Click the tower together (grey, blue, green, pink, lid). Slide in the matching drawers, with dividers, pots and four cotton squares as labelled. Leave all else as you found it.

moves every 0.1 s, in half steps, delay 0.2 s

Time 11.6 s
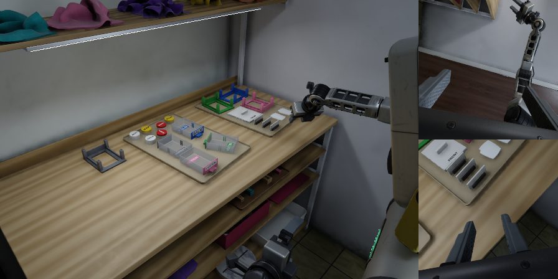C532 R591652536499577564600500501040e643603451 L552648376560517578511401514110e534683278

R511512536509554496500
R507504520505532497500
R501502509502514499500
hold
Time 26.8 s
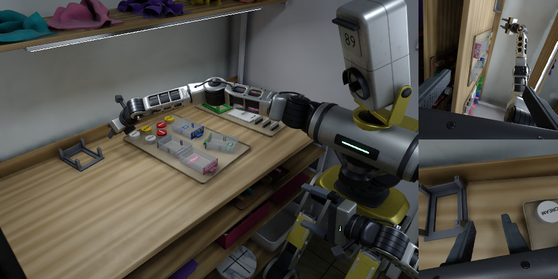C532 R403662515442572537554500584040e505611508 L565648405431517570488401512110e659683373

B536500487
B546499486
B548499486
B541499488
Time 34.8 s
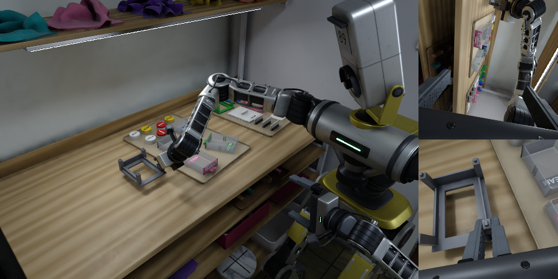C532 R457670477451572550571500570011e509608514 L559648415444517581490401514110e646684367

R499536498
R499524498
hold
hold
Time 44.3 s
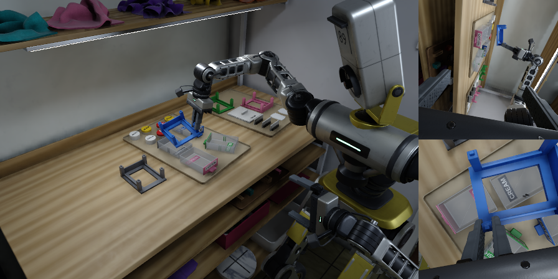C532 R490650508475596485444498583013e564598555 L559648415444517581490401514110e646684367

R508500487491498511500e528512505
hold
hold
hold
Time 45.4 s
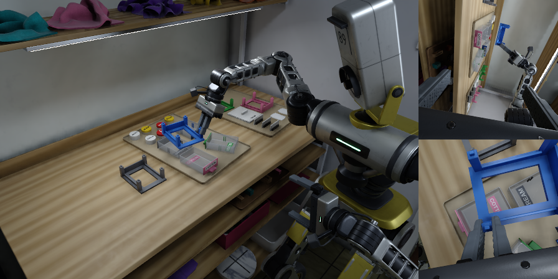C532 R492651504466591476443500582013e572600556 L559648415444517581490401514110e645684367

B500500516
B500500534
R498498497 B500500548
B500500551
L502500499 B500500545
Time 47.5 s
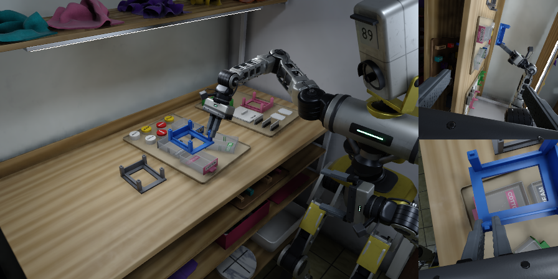C532 R501650498470591470429500571013e570600564 L582648422431517570488401512110e676684391

R490500431
R487500402
R483500379
R482502371
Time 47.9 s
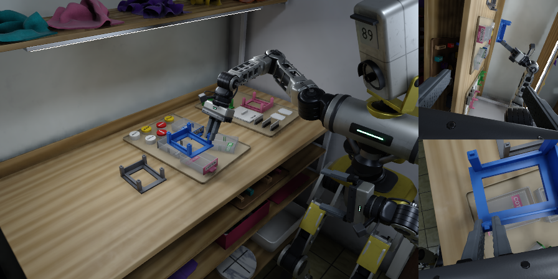C532 R500650488470591470429500571013e558601559 L583648422431517570488401512110e676684391

R483514372
R483530379
R484554391
R488572403498502501500
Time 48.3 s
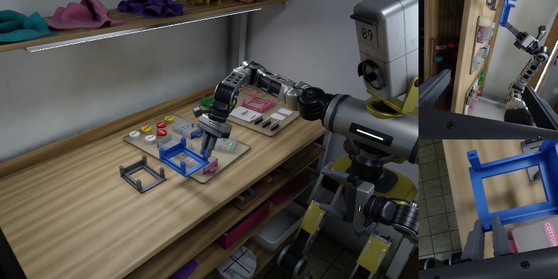C532 R496653461471591471429500571013e533613542 L583648422431517570488402512110e676684391

R491572425
R493558446e476530453
R496534471e488510476
R499514488
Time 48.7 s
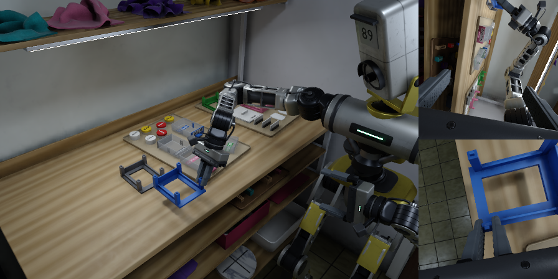C532 R494667442470591471430500572013e524623528 L583648422431517570488402512110e676684391

R500502497
hold
hold
hold
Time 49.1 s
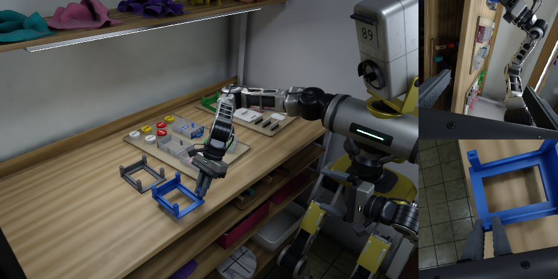C532 R493670439470591470430500571013e523624526 L583648422431517570488401512110e676684391

hold
R499500498
hold
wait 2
R501512502501500502500
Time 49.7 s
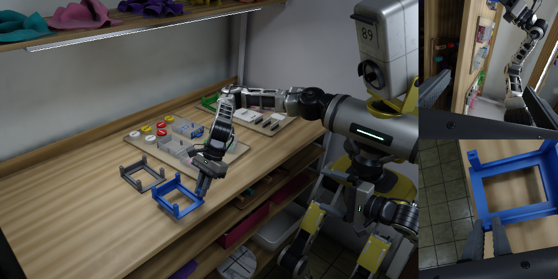C532 R493670439470591470430500571013e523624526 L583648422431517570488401512110e676684391

R501526502
R501536502501498502500
R498534501
R500522500
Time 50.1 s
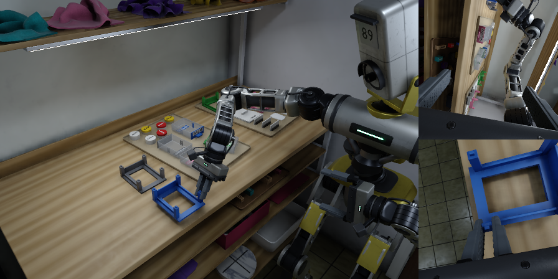C532 R493674439469591471430499571013e523625526 L583648422431517570488401512110e676684391

R500508500
hold
hold
R501502502502500499523
hold
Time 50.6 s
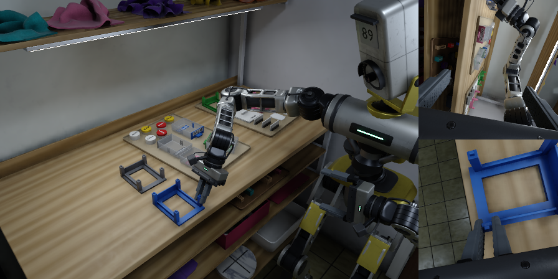C532 R493677439469590471429499571013e523625526 L583648422431517570488401512110e676684391

R500500500500500500500
hold
R504490502
R509474509
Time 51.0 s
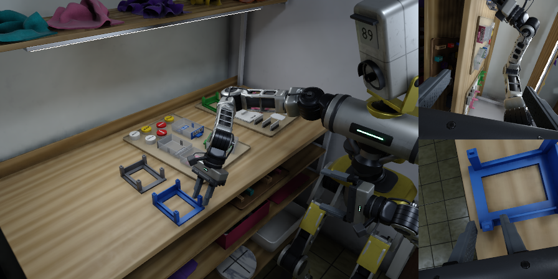C532 R493677439470591471429499571036e523626526 L583648422431517570488401512110e676684391

R513454515500504500500
R517440524502512499500
R512448528505528494500
R502472528508548487500
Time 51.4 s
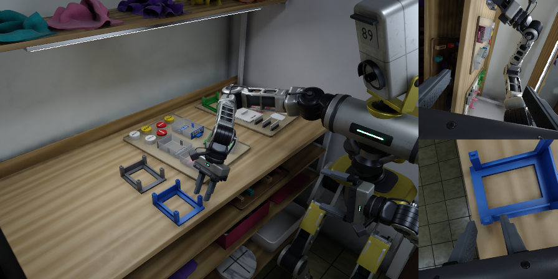C532 R495670442469591472431499572036e524622529 L583648422431517570488401512110e676684391

R494492529510566483540
R490498531508578480540
R490500531505582477540
R492498530503584476526
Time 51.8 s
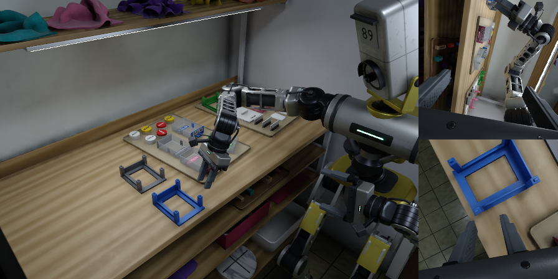C532 R496665448470595489464499593063e522623524 L583648422431517570488401512110e676684391

R494498529500586476500
R494498529495586476500
R493498525493582480500
R493498522491574484500
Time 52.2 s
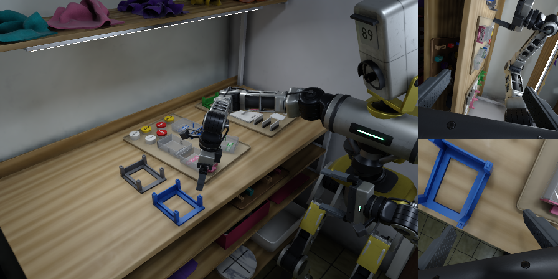C532 R494664455487599504526500597102e520624521 L583648422431517570488401512110e676684391

R496498515491556487500
R497500510494536492500
R498500504498518497500
hold
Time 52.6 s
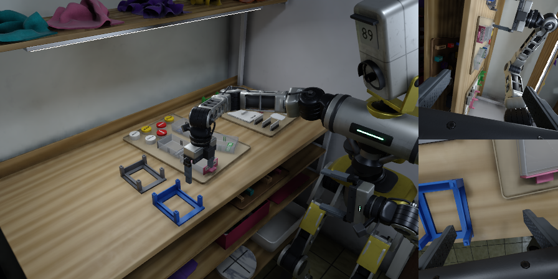C532 R493664459500600501568500573102e521624523 L583648422431517570488401512110e676684391

hold
hold
B505500500
B517500500
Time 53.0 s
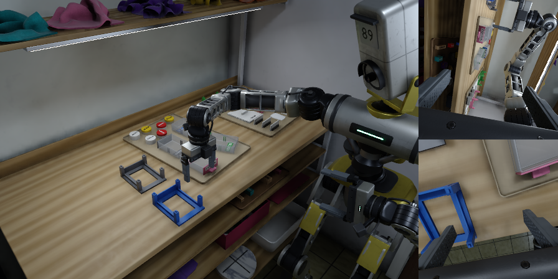C532 R493664459500600501572499570102e521624523 L583648422431517570488401512110e676684391

B532500501
B544500501
B548500501
B543500500
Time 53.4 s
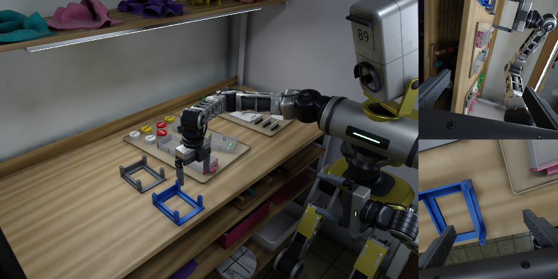C532 R485664451500600500571500570102e513624515 L574648414431517570488401512110e668684382

B530500500
B513500500
hold
hold
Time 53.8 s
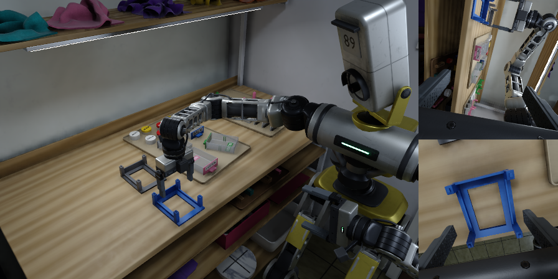C532 R474664440501600501571499570102e503624505 L564648404431517570488401512110e658684373

hold
hold
hold
R500520500
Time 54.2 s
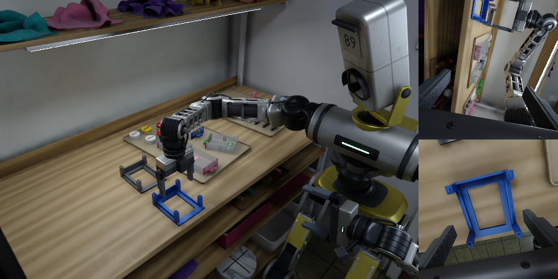C532 R475664441500600501571499570102e504624505 L565648405431517570488401512110e659684373

R499544498
R499564498
R499574498
R500564500
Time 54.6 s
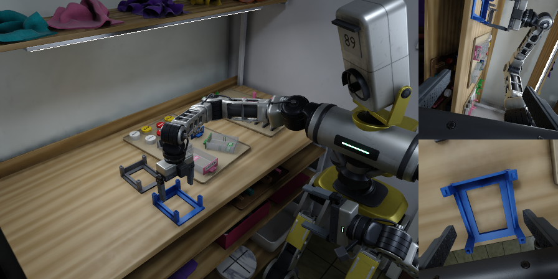C532 R475672441500600501571499570102e504626506 L565648405431517570488401512110e659684373

R500544500
R500522500
R500508500
hold
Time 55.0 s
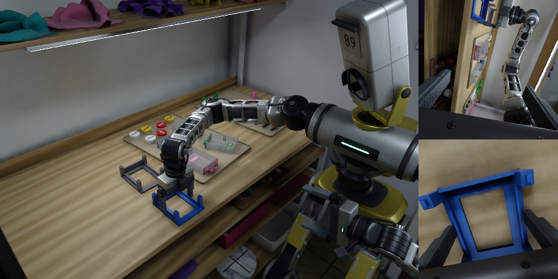C532 R475682441500600501571499570102e505628506 L565648405431517570488401512110e659684373

hold
hold
hold
R501500502
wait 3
R500500500500498500488
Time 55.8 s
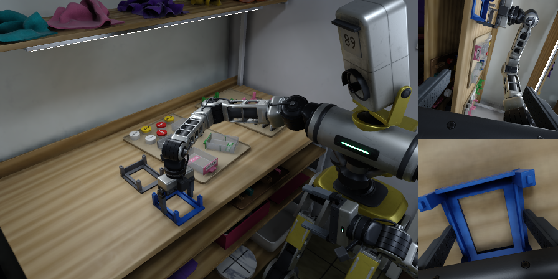C532 R475682441500600501571499570102e505628506 L565648405431517570488401512110e659684373

hold
hold
hold
R500486500500500500494
R500462500
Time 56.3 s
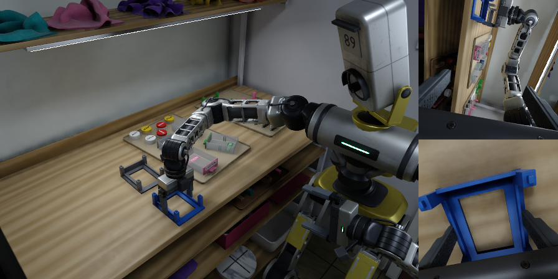C532 R475682441500600500571499571095e505628506 L565648405431517570488401512110e659684373

R493440507
R481430521500502500500
R464426535
R450422550
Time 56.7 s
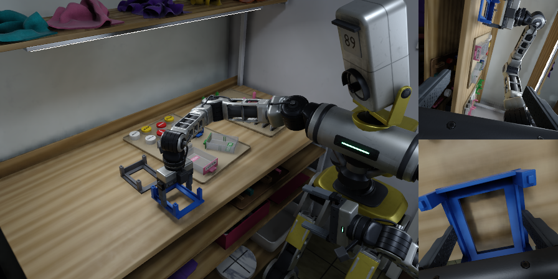C532 R474673442500600501571500571095e505626507 L565648405431517570488401512110e659684373

R437434564
R427460574
R424486576
R426498575500500503500
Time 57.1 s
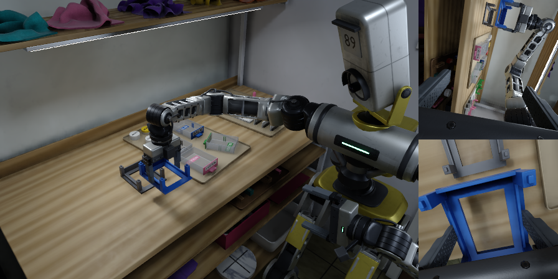C532 R460658456501600500571499570095e505621509 L565648405431517570488401512110e659684373

R429516572
R429542570
R440552560
R458542542
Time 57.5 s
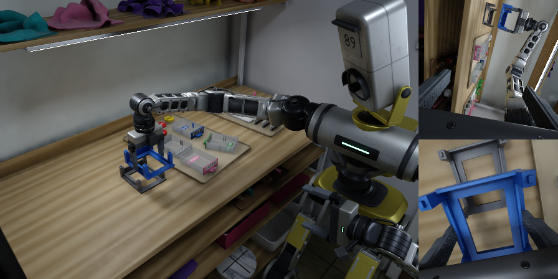C532 R445662472500600499571500570095e505621509 L565648405431517570488401512110e659684373

R478524521
R490510507
hold
hold
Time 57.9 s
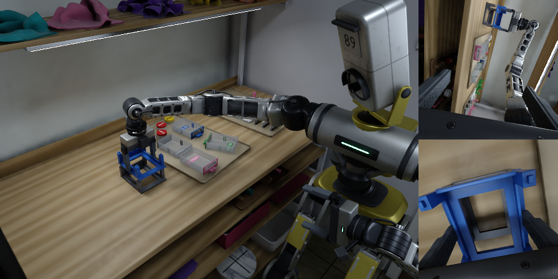C532 R439668478500600500571500570095e504622507 L565648405431517570488401512110e659684373

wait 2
R502502499
R500506497
R499512498
R500516500
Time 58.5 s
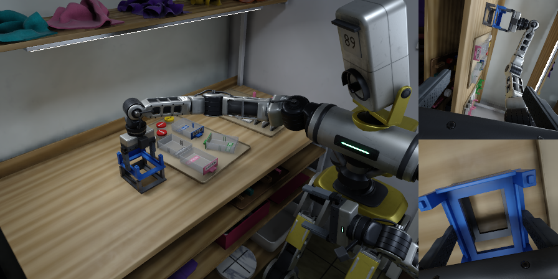C532 R439668478500600500571500570095e504622507 L565648405431517570488401512110e659684373

R501520502
R501524502500500497500
R498532501
R498542501502500496500
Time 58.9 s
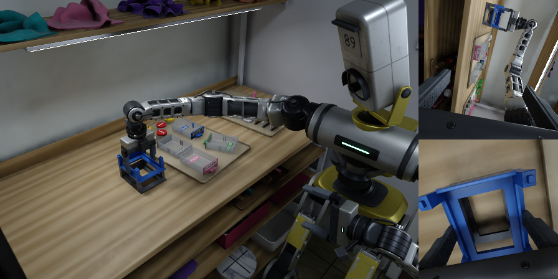C532 R439670477500600500571500570095e504623507 L565648405431517570488401512110e659684373

hold
R500542503
hold
hold
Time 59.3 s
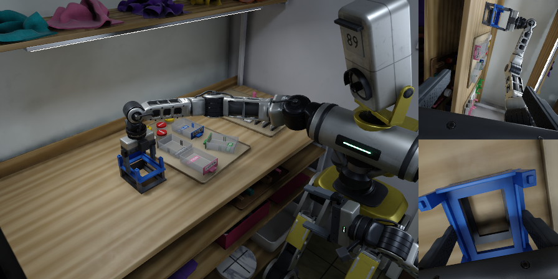C532 R439670477500600500571500570095e504623506 L566648405430517570488401512110e659684373

R501530502
R500520500502500499500
R500504500
R500492500500500500500
R500488500
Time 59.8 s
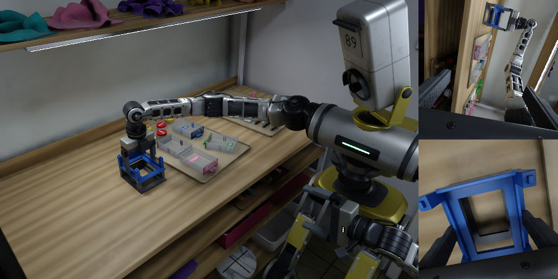C532 R439670477500600500571500570095e504623507 L565648405431517570488401512110e659684373

hold
R500496500
R500498500
hold
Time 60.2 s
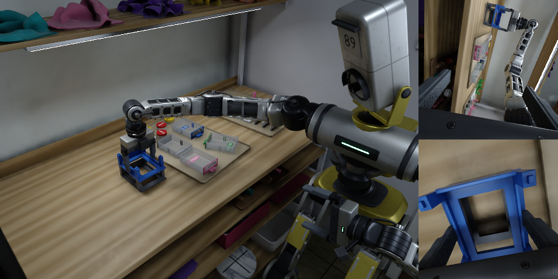C532 R439669477500600500571500570095e504622507 L565648405431517570488401512110e659684373

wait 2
R500506500
R500510500
R500508500
R500504500500500500510
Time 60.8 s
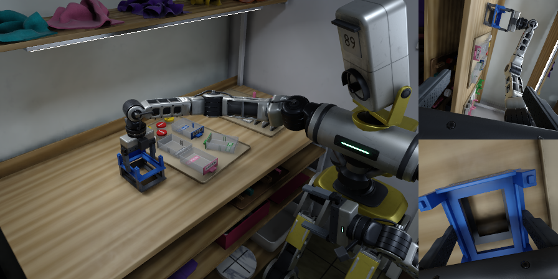C532 R439670477500600500571500570095e504623507 L565648405431517570488401512110e659684373

R500502500500500500507
hold
hold
R500498500
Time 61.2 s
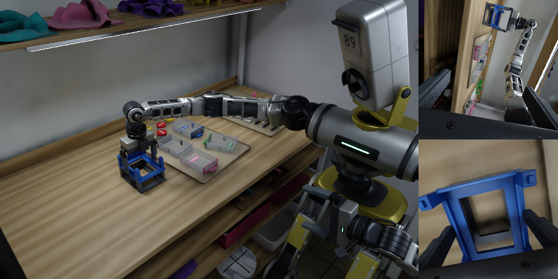C532 R439670477500600500571500570102e504623507 L565648405431517570488401512110e659684373

R500486500
R500466500
R500436500
R501412502
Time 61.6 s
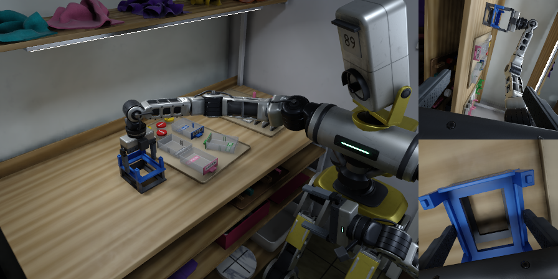C532 R439667478500600500571500570102e504622507 L565648405431517570488401512110e659684373

R502410513501498502500
R505422531502496503500
R509448565506492505500
R514476596509488509500
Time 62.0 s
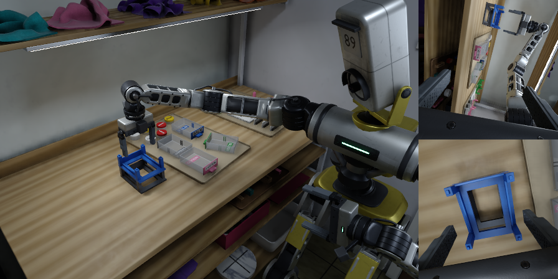C532 R439649481499600501570500571102e503617506 L565648405431517570488401512110e659684373

R516500619511486512500
R517514628512484514500
R518528629512484514500
R517536628510484515500e576462576
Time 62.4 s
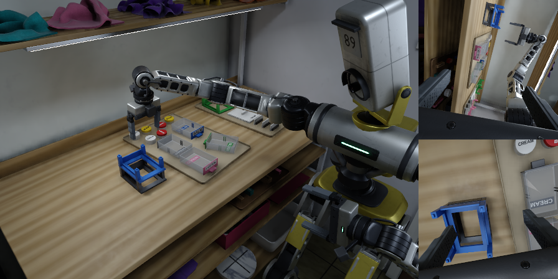C532 R443647504490599508563500578102e513613523 L565648405431517570488401512110e659684373

R517540628510484515500
R517544625508486514500
R517542618508486514500
R514536606508488514500
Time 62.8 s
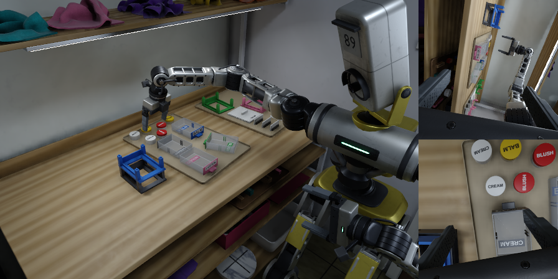C532 R446656532478597513553500585102e529605536 L565648405431517570488401512110e659684373

R508526577507490510500
R505516548505494507500
R502508520
R500502507
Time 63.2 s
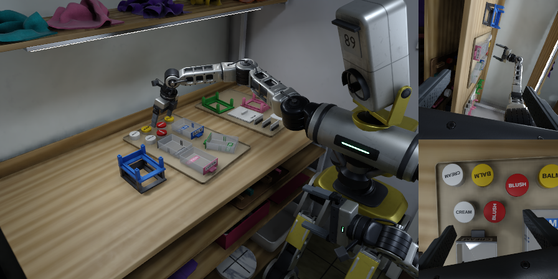C532 R449662549470594516546500589102e537603541 L565648405431517570488401512110e659684373

hold
hold
R500500500
hold
B500500496
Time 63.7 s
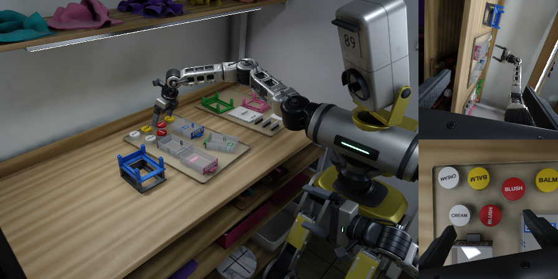C532 R449662550470594516547500589102e537603541 L565648405431517570488401512110e659684373

B500500484
B500500467
R502500503 B500500451
B500500440
R502500503 L500500503 B500500434
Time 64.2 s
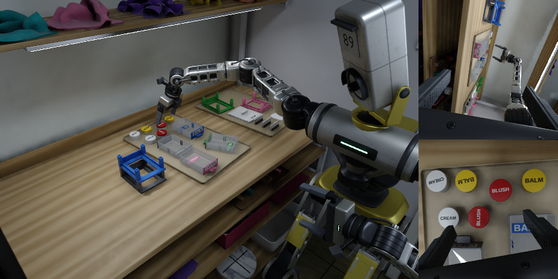C532 R456662561471594518552500585102e546603547 L562648408435517574489401513110e652684370

B500500433
L500500500 B500500438
B500500448
R499500498 B500500463
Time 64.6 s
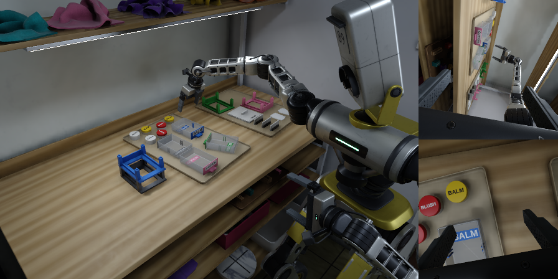C532 R482662591475594523568500573102e568603560 L556648420451517585492401515110e637684365

R498500497 B500500480
hold
R498500497 L500500497
hold
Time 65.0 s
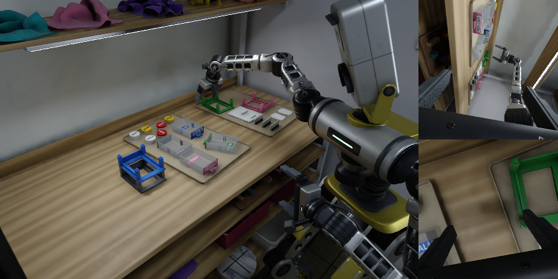C532 R497662603477594525575500567102e576603563 L554648426459517590493401516110e631684364

hold
hold
R508500514
R519500533
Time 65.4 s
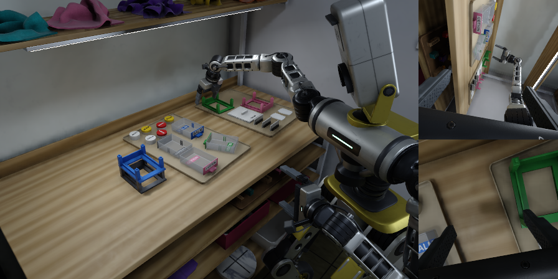C532 R496662602477594525574500567102e576603563 L555648426459517590493402516110e632684364

R536500561
R549498583
R555498596
R552500591
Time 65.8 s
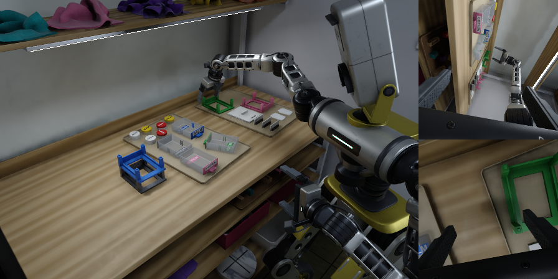C532 R501662612477594525574500567102e577603563 L555648426459517590493401516110e632684364

R538500564
R521498537
R510498517
hold
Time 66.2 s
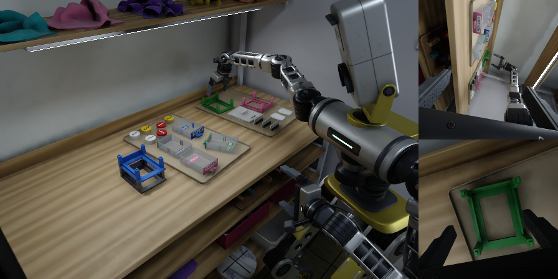C532 R511662628477594525574501567102e574606563 L555648426459517590493401516110e632684364

hold
hold
hold
hold
R499500498
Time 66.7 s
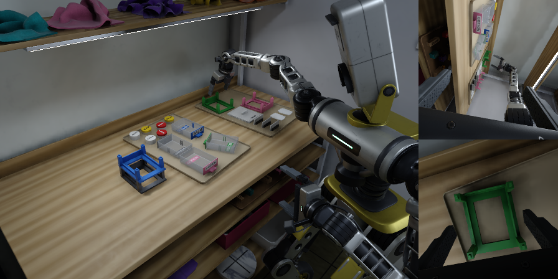C532 R512662629477594525574500567102e574606563 L555648426459517590493401516110e632684364

hold
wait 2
R500520500
R500544500
R497564500
